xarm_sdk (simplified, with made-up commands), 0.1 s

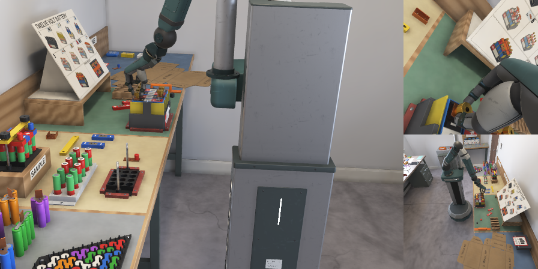R 308 462 952, 13 -5 -99, 32 95 0, 6, tips 15 32 125, 16 61 125, 7 44 64. Base. Camera -1255 207 1431, 93 1 -37, 3 -100 4
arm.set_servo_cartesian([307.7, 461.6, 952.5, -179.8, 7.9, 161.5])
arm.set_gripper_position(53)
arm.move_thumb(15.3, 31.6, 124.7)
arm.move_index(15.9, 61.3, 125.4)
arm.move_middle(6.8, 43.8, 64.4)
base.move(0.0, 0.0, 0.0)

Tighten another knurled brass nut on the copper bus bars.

arm.set_servo_cartesian([307.6, 461.7, 953.1, -179.8, 7.9, 161.5])
arm.set_gripper_position(0)
arm.move_thumb(15.3, 30.5, 124.7)
arm.move_index(15.9, 62.3, 125.4)
arm.move_middle(6.8, 44.5, 65.8)
